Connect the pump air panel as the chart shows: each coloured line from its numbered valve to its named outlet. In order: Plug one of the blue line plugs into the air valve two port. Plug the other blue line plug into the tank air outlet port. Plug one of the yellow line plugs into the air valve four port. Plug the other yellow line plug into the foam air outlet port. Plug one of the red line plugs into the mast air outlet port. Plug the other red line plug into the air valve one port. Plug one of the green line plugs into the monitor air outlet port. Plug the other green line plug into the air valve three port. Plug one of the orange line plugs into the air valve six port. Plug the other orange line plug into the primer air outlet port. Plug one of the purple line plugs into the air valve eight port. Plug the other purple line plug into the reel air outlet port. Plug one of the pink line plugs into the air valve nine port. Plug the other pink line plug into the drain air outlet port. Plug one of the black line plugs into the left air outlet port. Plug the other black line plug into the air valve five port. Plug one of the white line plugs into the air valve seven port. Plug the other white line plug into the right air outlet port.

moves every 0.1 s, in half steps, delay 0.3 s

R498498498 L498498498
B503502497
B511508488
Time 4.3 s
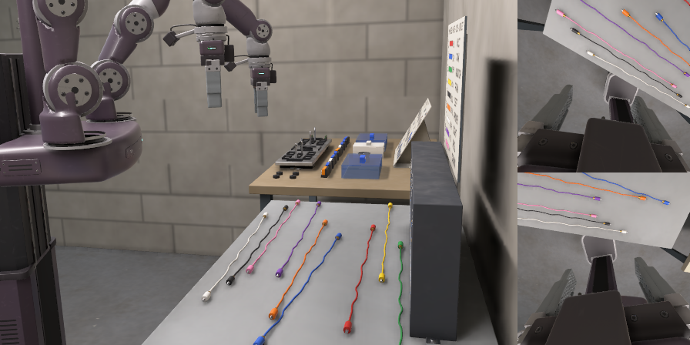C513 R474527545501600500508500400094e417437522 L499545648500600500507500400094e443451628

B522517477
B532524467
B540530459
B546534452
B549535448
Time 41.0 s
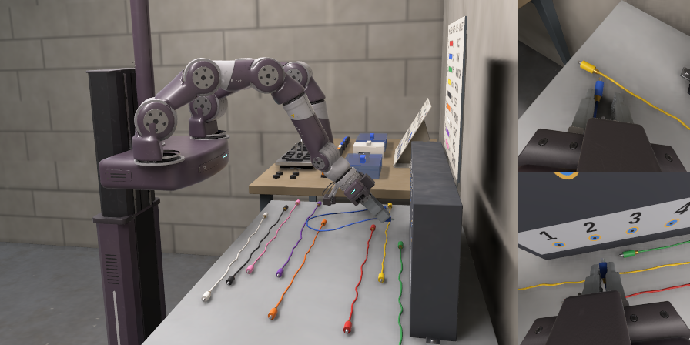C513 R581612603568571481474500404012e501515609 L589626669570571509512500401029e525519671

hold
L506496507
L511494512
L509496510
L501500504
L498502501
hold
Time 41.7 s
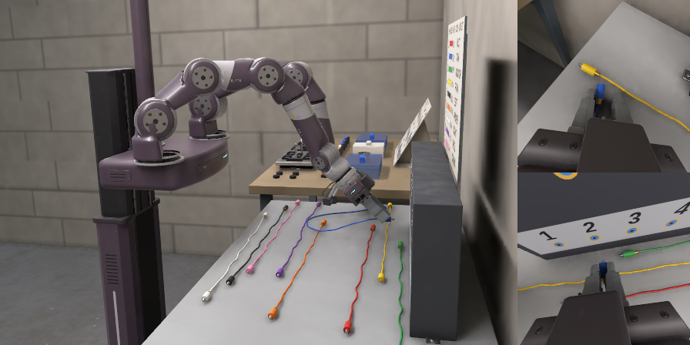C513 R581612603568571481474500404012e501515609 L591625671570571509512500401029e526519672

hold
hold
L498500499500500500471
hold
hold
hold
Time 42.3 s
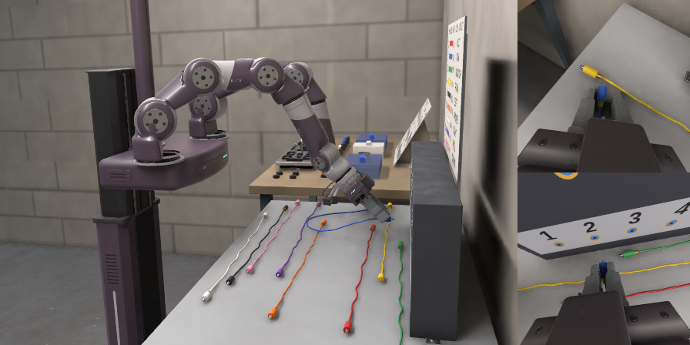C513 R581612603568571481474500404012e501515609 L591626671570570509512500401029e526520673

R494496500 L490478494501502502500
R484492502498500501500 L477438483502506501500
R479486506496500501500 L473408468504512501500
R479482506494500502500 L476400455507516502500
R486484504492500502500 L484404448509520502500
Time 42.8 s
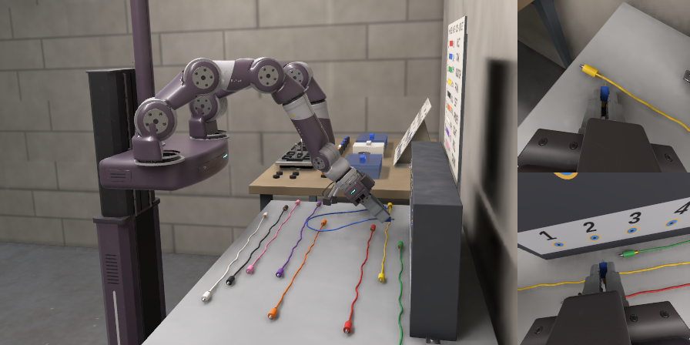C513 R581612603568571481474500404012e501515609 L590624671570571509512500401012e525518672

R498490501492500502500 L491406442511522501500
R508498498494500502500 L496406439511524501500
R514506496496500501500 L496408437511524501500
R514512496 L503412433511526501500
R513514495498500499500 L519422429510526499500
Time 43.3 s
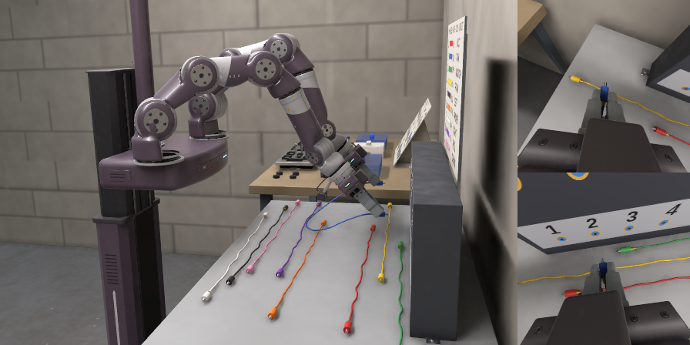C513 R577608605567571477474494404012e500511611 L585599659570571502496507400012e514496669

R509510496 L524444442508520498500
R506504498 L513472470504510499500
R500500500500500500500
hold
hold
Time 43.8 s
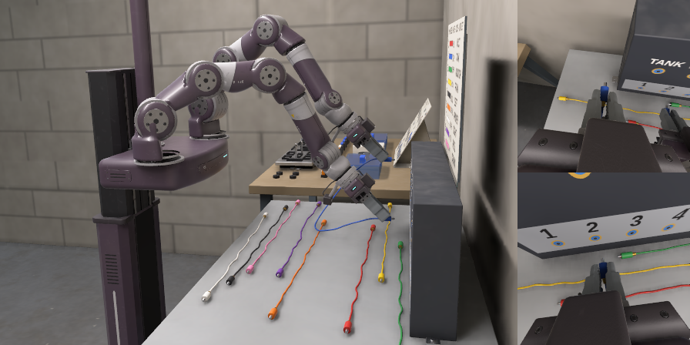C513 R581612604567570475474491404012e502515611 L588579642570572494475517405012e507485666

hold
hold
L498500501
hold
L496498501
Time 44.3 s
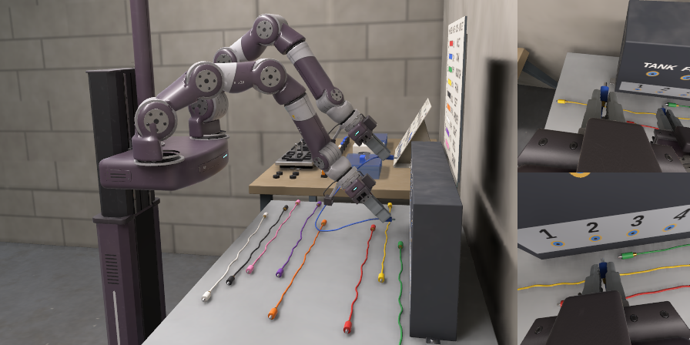C513 R582612604567570475474491404012e502516611 L589578641570571493474517405012e507485666

hold
hold
hold
R519496501 L498498501
R540494502
R539494500
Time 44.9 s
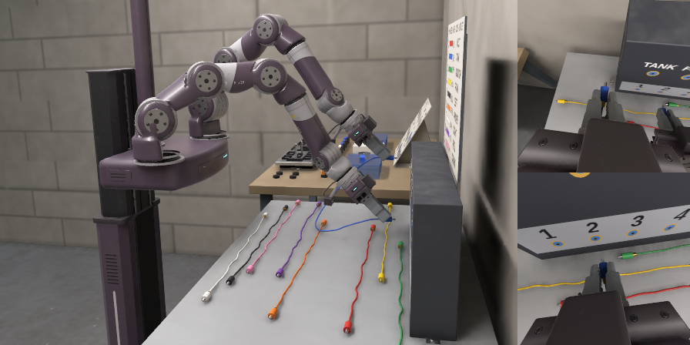C513 R582612604567570475474491404012e502516611 L589578641570571493474517405012e507485666

R530494496
R521496494
R517496493
R513498495
R514496496
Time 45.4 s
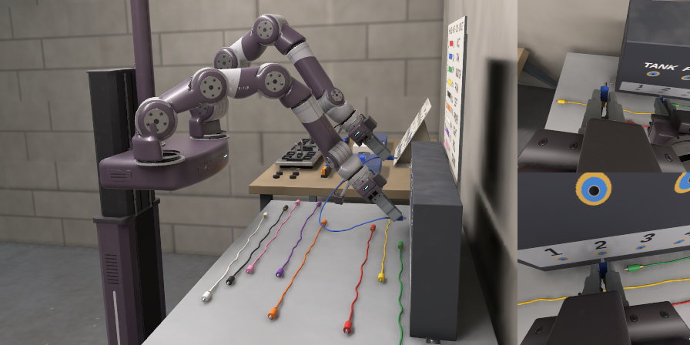C513 R590611603566571475474491404012e505519611 L589578641570571493474517405012e507485666

R515496496
R517498495
hold
hold
R500496500
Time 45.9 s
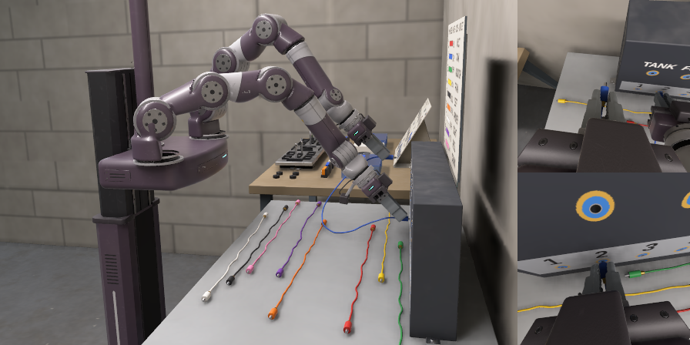C513 R592611602566571475474491404012e507521610 L588578641570571493474517405012e507485666

R491496504
hold
R491496504
hold
hold
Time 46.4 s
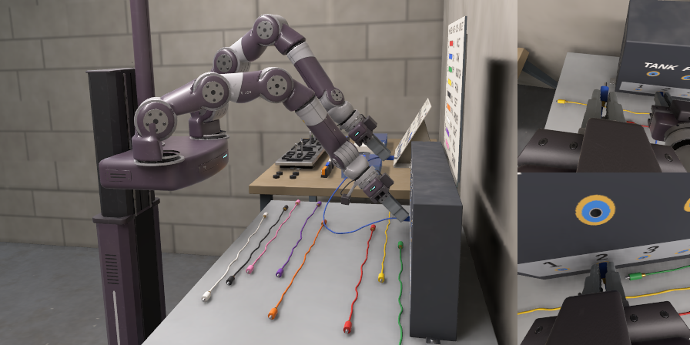C513 R593611602567570475473491404012e506521610 L589579641570572494474517405012e507485666

R496496501500500500500
hold
hold
hold
R498498499
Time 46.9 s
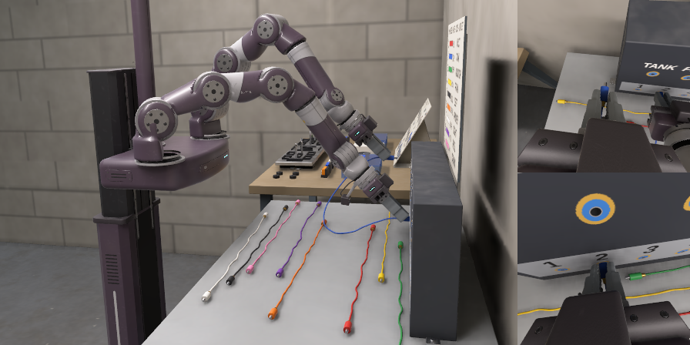C513 R593611602567570475473491404012e506521610 L589578641570571494474517405012e507484666

hold
hold
hold
R496498501500500500517
hold
hold
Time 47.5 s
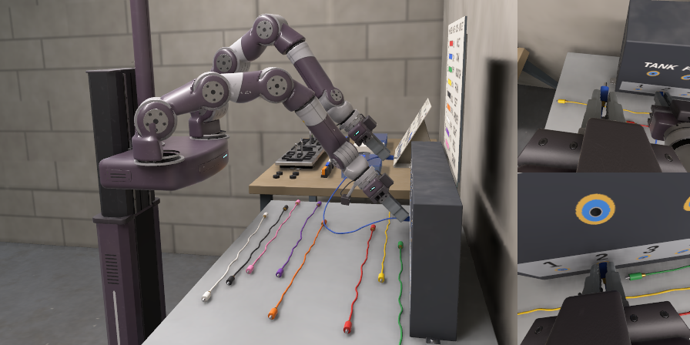C513 R593611602567570475473491404012e506521610 L589578642570571493474517405012e507485666

R498498499
hold
R484474502
R465438509
R450416507
R442412499
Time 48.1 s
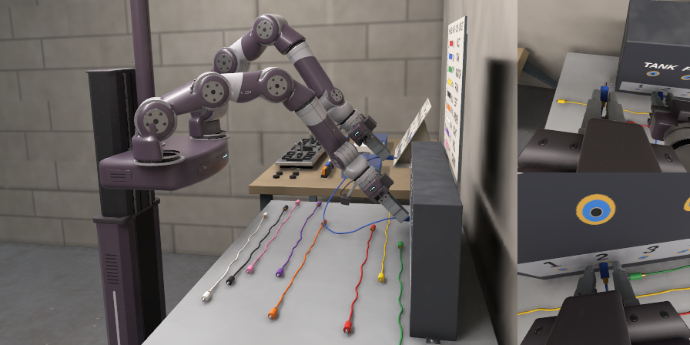C513 R593611602567570475473491404029e506521610 L589578641570571493474517405012e507485666

R438430477 L487502474
R437456450 L474508432
R445480425 L482516408
R458494412 L505524401501500498500
R473500430 L515522430
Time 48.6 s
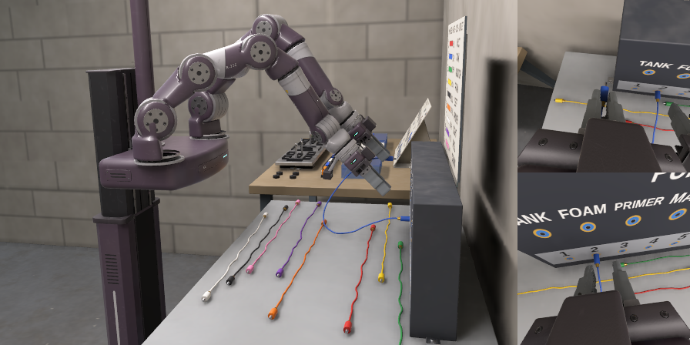C513 R579592601567570475474491404029e497500609 L587579638570571494474517405012e506485665

R486500469 L508510469
hold
R495498505
hold
hold
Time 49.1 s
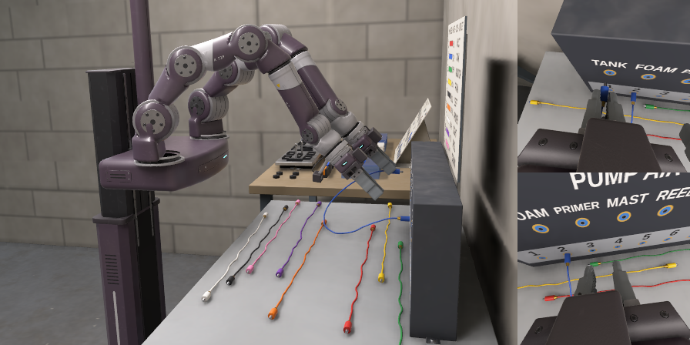C513 R572590585567570476474492404029e491495600 L588584620570571495474518405012e508492653

R499500498 L500498500
hold
R500498500 L501498502
hold
hold
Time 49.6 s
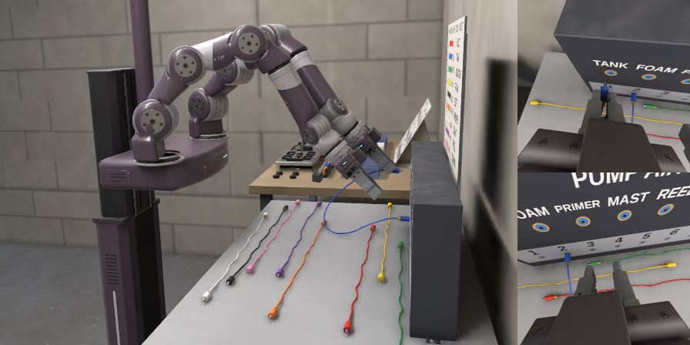C513 R572591585567570475473491404029e491495600 L588583620570571494474518405012e508492653

L498498499500502500500
L495500487501514502500
L492504479501526504500
L500502484501520504500
L508500492
L515498494
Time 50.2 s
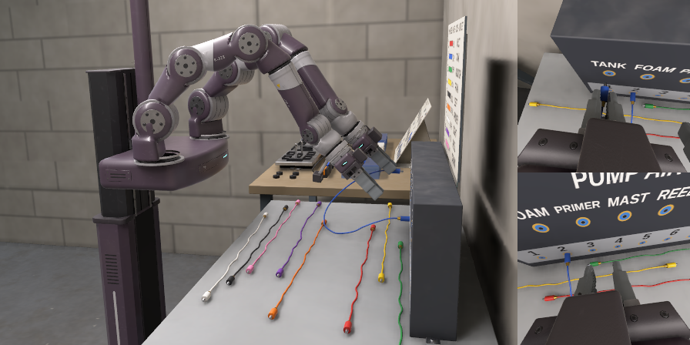C513 R572591585567570475473491404029e492495600 L588584619570571491470518406012e508492653

L517498495
L515498496
L512498499
L508496500
L510496497499500498500
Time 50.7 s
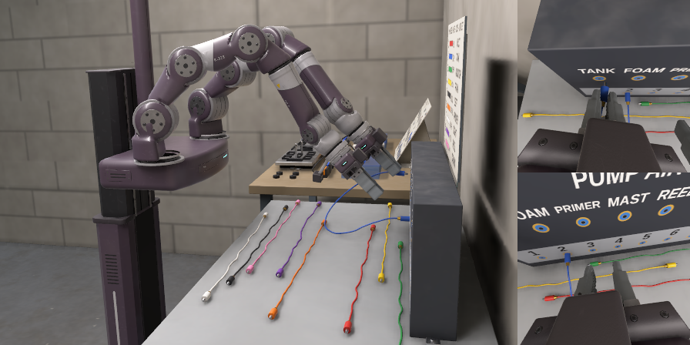C513 R572591585567570475473491404029e492495600 L591584616567573486462518409012e510494653

L510496497
hold
L500496500
L492496502
L490498503
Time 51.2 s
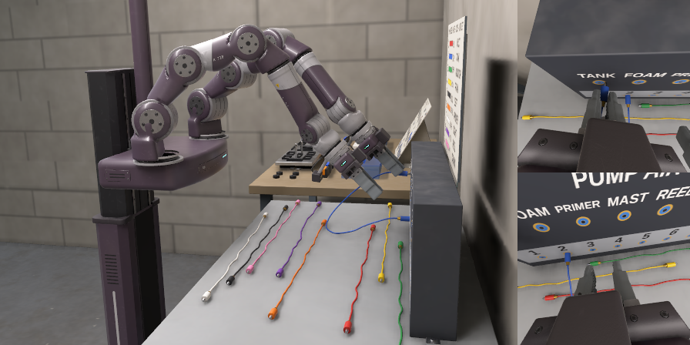C513 R572590585567570475473491404029e492495600 L592585616567573486461517409012e511495653

hold
hold
hold
hold
hold
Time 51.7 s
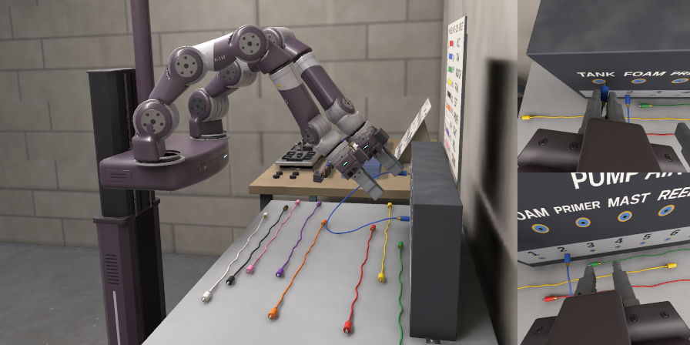C513 R572591585567570475473491404029e492495600 L591584616567572486462518409012e510494653

L497498503
hold
L497498503
hold
hold
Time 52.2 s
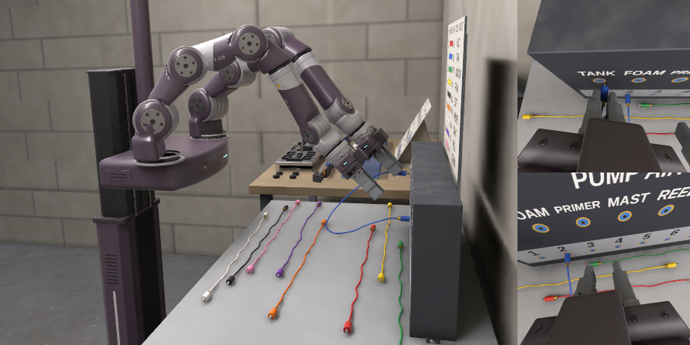C513 R572591585567570475473491404029e492495600 L591584616567572486462518409012e510494654

L508498500
L515498496
L512498497
L507496496
L504496499
L500496500
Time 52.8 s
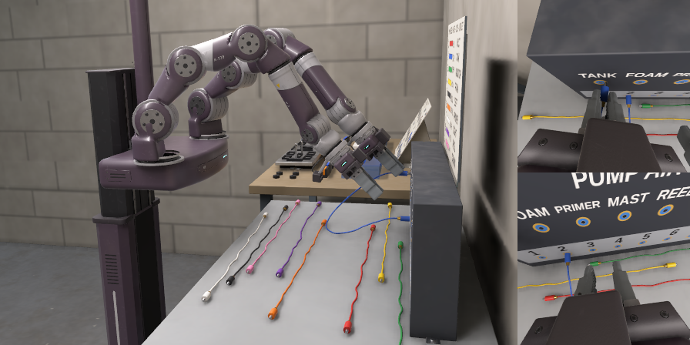C513 R572590585567570475473491404029e492495600 L592585616567573486462518409012e511495653

L498496501
hold
hold
L500496500499500498514
L500496500499500498508
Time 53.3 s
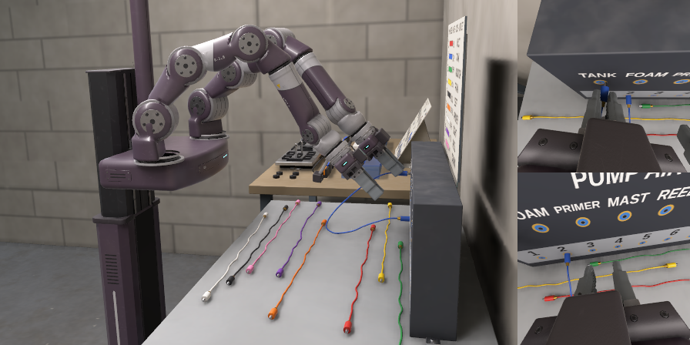C513 R572591585567570475473491404029e492495600 L592585616567573486462518409012e511495654

L498498501500500500500
hold
L496498501
L494496500
L492494500
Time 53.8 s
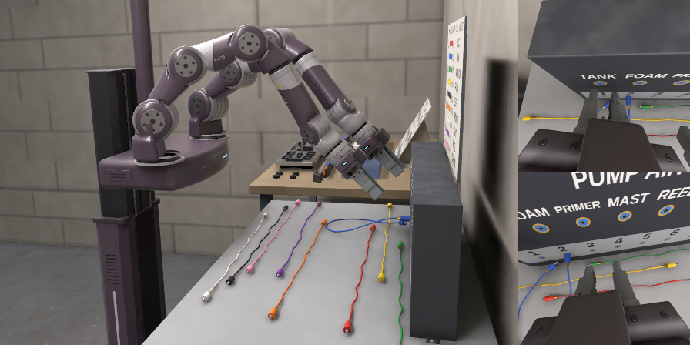C513 R572591585567570475473491404029e492495600 L592585616567573486462518409020e511495654

hold
hold
hold
hold
L496498501499500498480
hold
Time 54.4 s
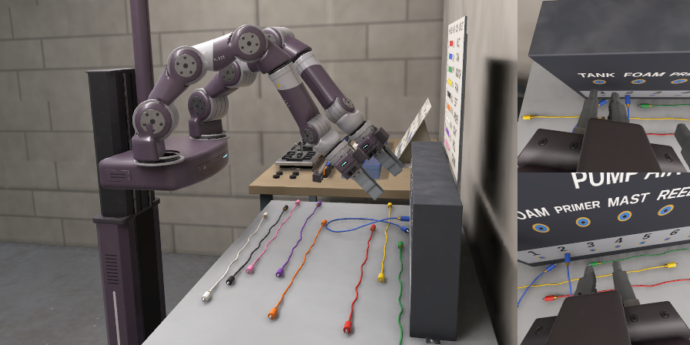C513 R572591585567570475473491404029e492495600 L591584616567573486462518409020e510494654

hold
hold
L499500502
hold
hold
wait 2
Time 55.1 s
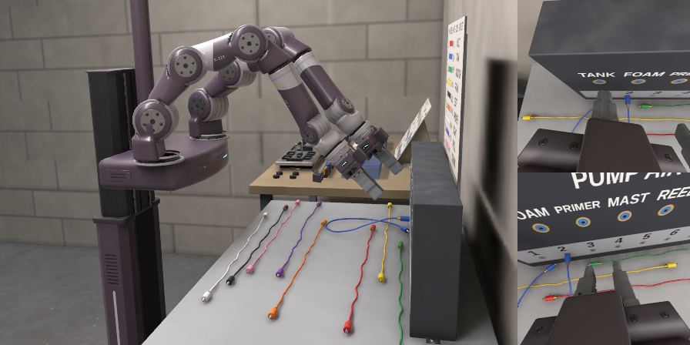C513 R572591585567570475473491404029e492495600 L591584616568572486462518409000e510494653

hold
L496496501
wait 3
L466516511501500504529
L439536520502500506500
L441554520504498507500
L460570515504498509500
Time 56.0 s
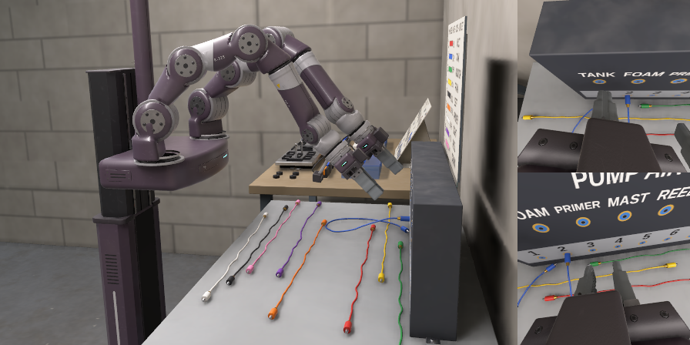C513 R572591585567570475473491404029e492495600 L591584616568572486462518409003e510494654

L488582509504498509500
L509578504503498510500
L510548499
L502512499501500502500
L496496501
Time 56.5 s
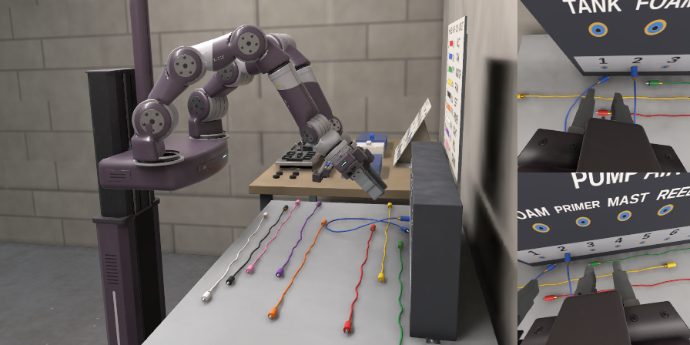C513 R572591585567570475473491404029e492495600 L581602620562578489462518409029e511499651

hold
L501498502499502498500
L508502508495510495500
L512506513487520491500
L511510518485524491500
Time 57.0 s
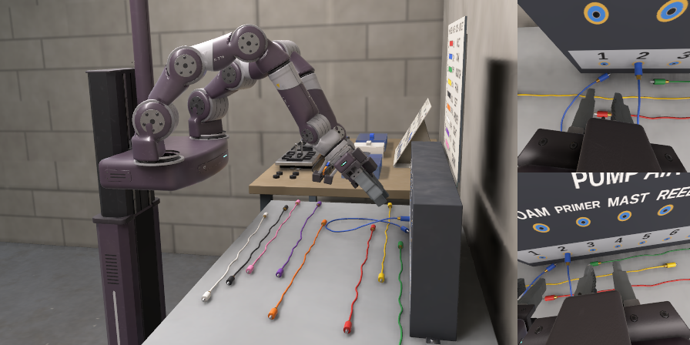C513 R572590585567570475473491404029e491495600 L582606620561579490462518409029e514504650

R497496503 L509510520485526491500
L511510518484526494500
L511512518484526496500
L513514517489528499500
L515514517490530503500
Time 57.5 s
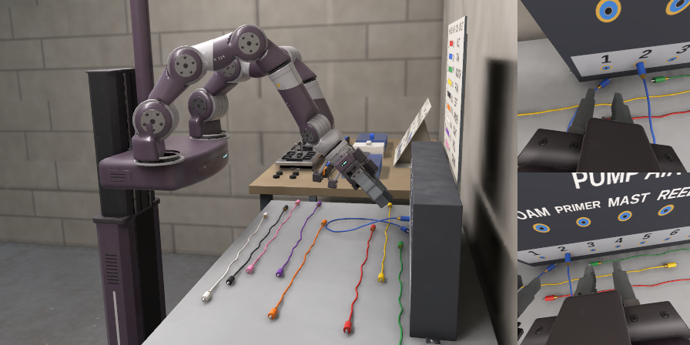C513 R572590585567570475473491404029e491495600 L586608624562572469446511417029e515508658

L515516517493530504500
L515520517495530505500
L518534512498530507500
L517546508500530506500
L513544503
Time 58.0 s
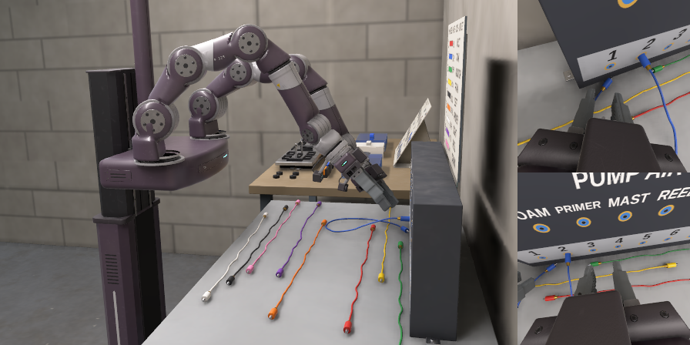C513 R572590585567570475473491404029e491495600 L590613628550569448426503433029e524514669

L505534497500506500500
L500524494
L500516494
hold
hold
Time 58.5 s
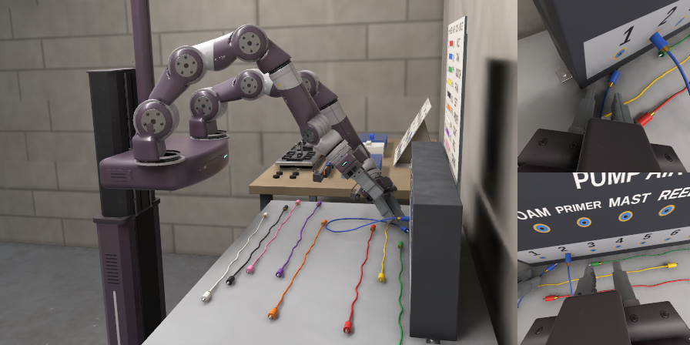C513 R572590585567570475473491404029e491495600 L593624629538571440415500447029e531526674

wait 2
L496500499500500500471
hold
L498500501
L497494503499498498500
L489468520497484497500
L478442535493472496500
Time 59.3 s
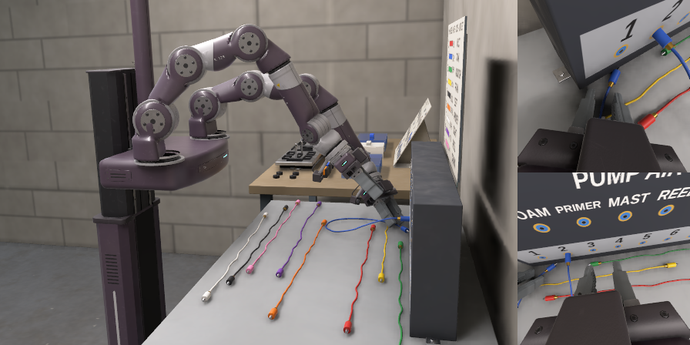C513 R572590585567570475473491404029e491495600 L594626628538571440416500446029e531529673

L474446542495466495500
L475466540497464497500
L479482537498464499500
L483488538500462500500
L485492537500462500500
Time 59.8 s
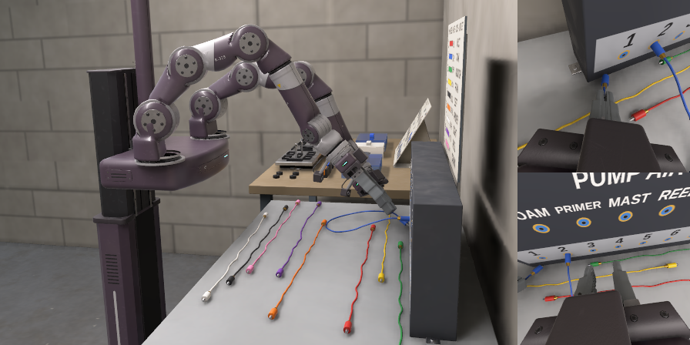C513 R572591585567570475473491404029e491495600 L590617634550567446426500432002e527518675

L483492538499462498500
L482492540499462498500
L482496540500462500500
L483502539502462499500
L484506541502462501500
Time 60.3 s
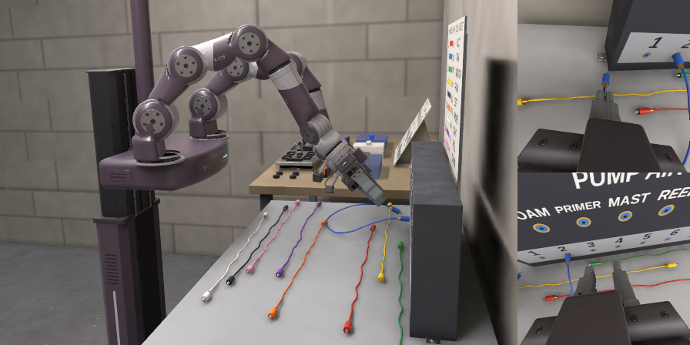C513 R572590585567570475473491404029e492495600 L586614645566566465454500411002e521512673

L486508543501460502500
L485512543501460504500
L482516542501462504500
L479522539501462504500
L469536533501462504500
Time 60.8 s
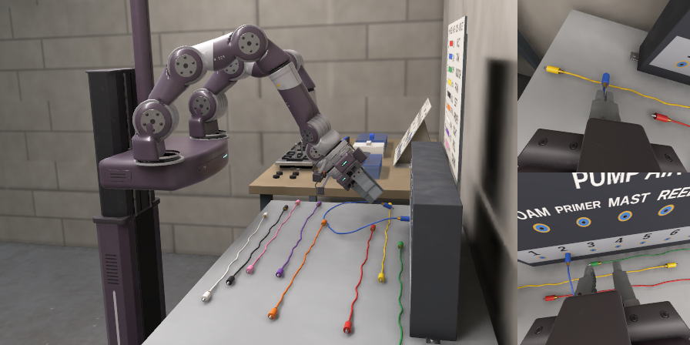C513 R572590585567570475473491404029e492495600 L582615656574567490487499401002e518510670

L463546524500464506500
L473532513501476504500
hold
hold
hold
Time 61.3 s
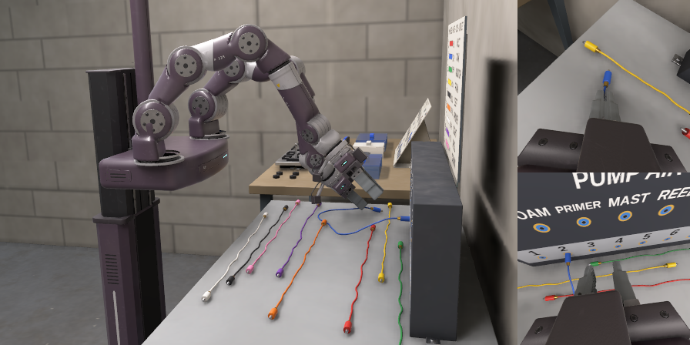C513 R572590585567570475473491404029e491495600 L576624666570570515522500402002e519516664

hold
hold
hold
L498498501500500500527
hold
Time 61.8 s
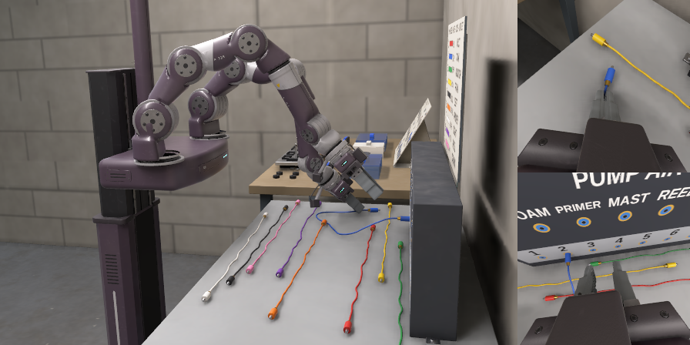C513 R572590585567570475473491404029e491495600 L574625666568571518525501403002e519517663

hold
hold
L500494500
L504468501498508501500
L509442502498514501500
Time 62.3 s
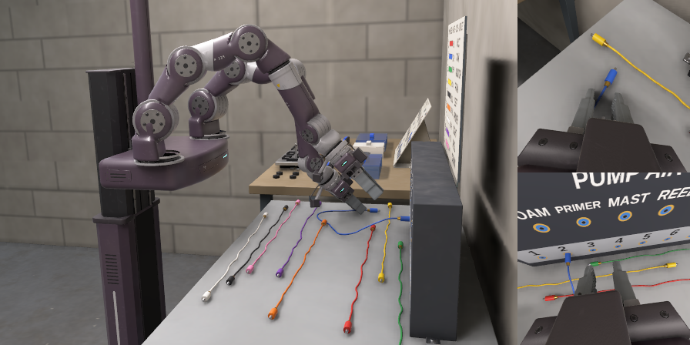C513 R572590585567570475473491404029e491495600 L574625666568571518525501403029e519517663

L513448503500520500500
L518466504500524500500
L520478505500526500500
L518484506498526499500
L509492504498516499500
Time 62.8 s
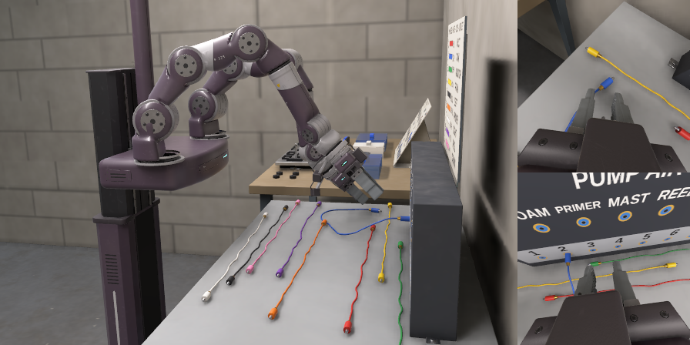C513 R572590585567570475473491404029e491495600 L577616667570571511516500401029e517509668

hold
hold
hold
hold
L500498500
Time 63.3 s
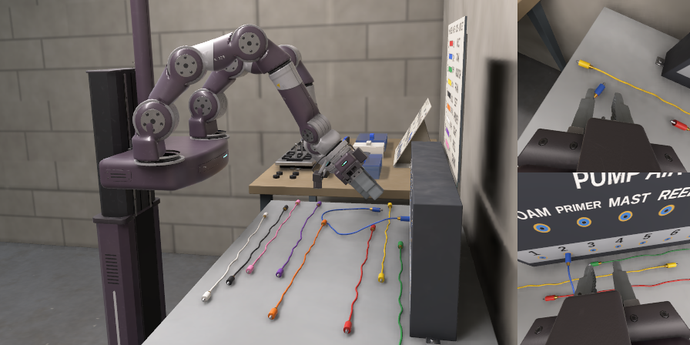C513 R572590585567570475473491404029e491495600 L580613668571571499499499400029e517507674

hold
hold
L498498499
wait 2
L504502501502514499500
L509508504502528499500
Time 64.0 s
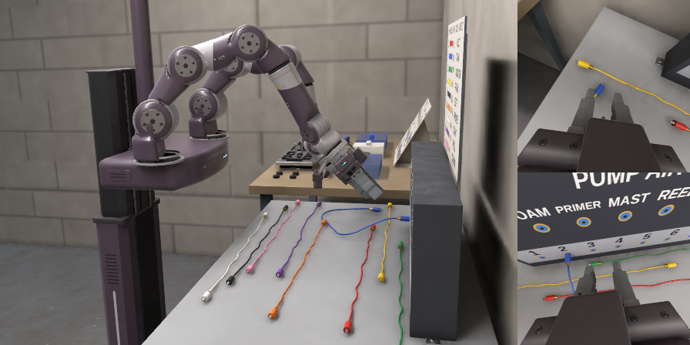C513 R572590585567570475473491404029e491495600 L581613667571571499499499400029e517507674

L510512508500532500500
L510512508500532500500
L510512508500534500500
L510512508500534500500
L510512506500532500500
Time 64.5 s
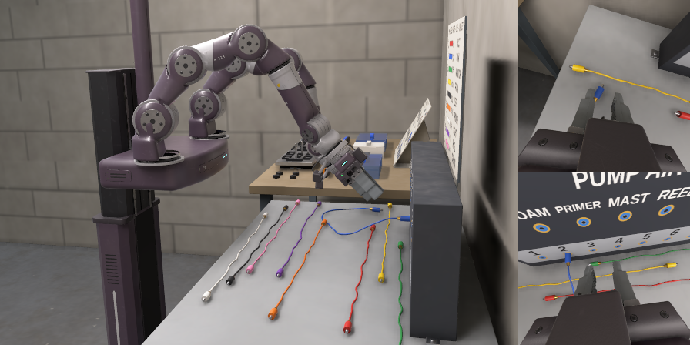C513 R572590585567570475473491404029e491495600 L583616668569571486480500402029e519509680

L510514506500530500500
L509522502500520500500
L506532498
L501528498
L499518498
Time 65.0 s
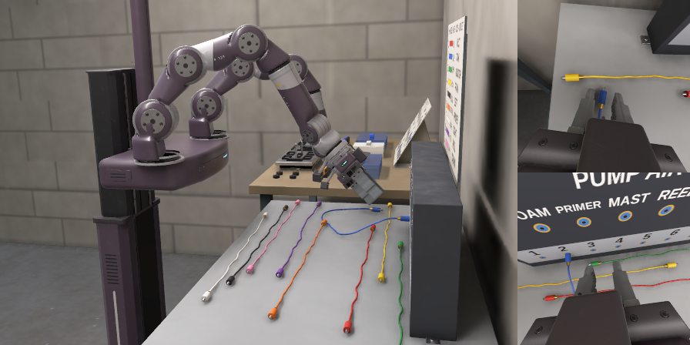C513 R572590585567570475473491404029e491495600 L586620670562571467453500412029e524514689

hold
L498500499
hold
hold
L498500499502500499471
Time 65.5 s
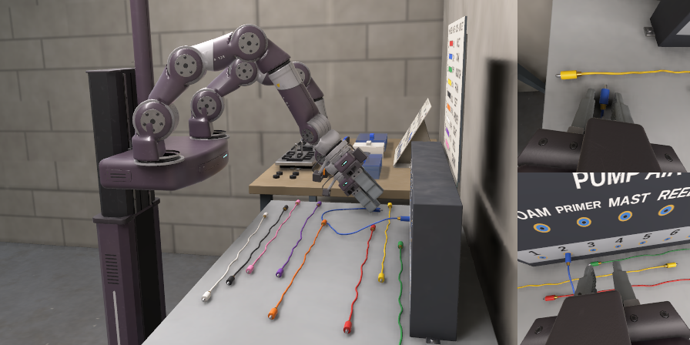C513 R572590585567570475473491404029e491495600 L587626669562571466452500412029e526520690

hold
hold
hold
L492478494499498498500
R498498499 L479438483501496498500
R495498495 L475412461505494497500
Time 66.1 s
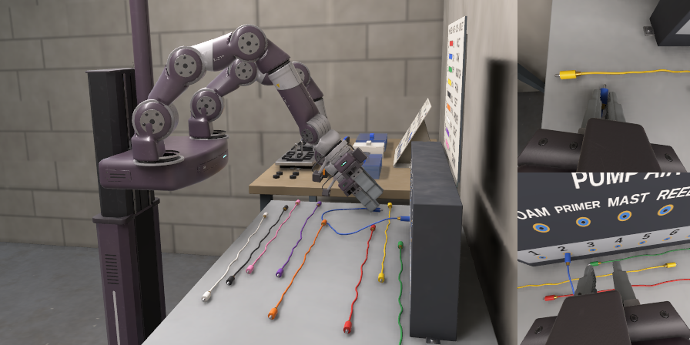C513 R572590585567570475473491404029e492495600 L587626669562571467452501412012e526520690

L481416437506492498500
R495498495 L489426420508490498500
R497498497 L496432414507490496500
R497500497e498500499 L498436414507490496500e466456433
R495498497 L498436414507488496500
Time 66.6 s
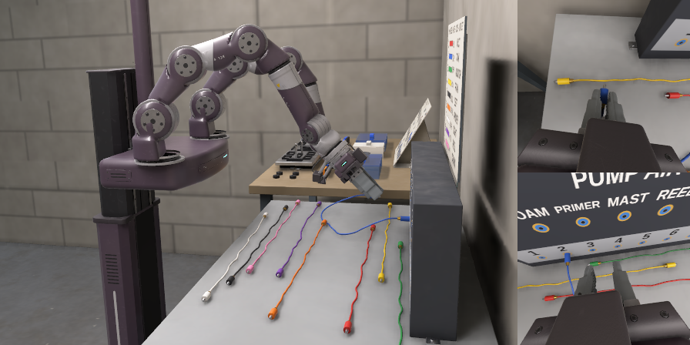C513 R572590585567570475473491404029e491495599 L583611662565571471456504410012e519506683

R497498497 L497436412507488496500
R497498497 L498438412508490498500
R497498497 L510446413508490498500
R497498497 L527456412507488496500
L525472431505492497500
